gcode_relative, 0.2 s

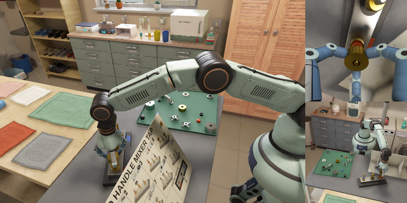R 615 282 108, 3 2 -100, -99 -16 -3, 37, tips 0 -26 133, 23 14 132, -24 15 132. Base. Camera 262 685 738, 32 -75 -59, -93 -36 -5

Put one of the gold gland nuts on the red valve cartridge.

G91 G1 X0.1 Y0.2 Z-20.5 A0.0 B0.0 C0.0 S22.4
M100 (thumb) 0.0 -2.7 0.9
M100 (index) 3.4 3.2 3.5
M100 (middle) -5.0 1.1 3.4
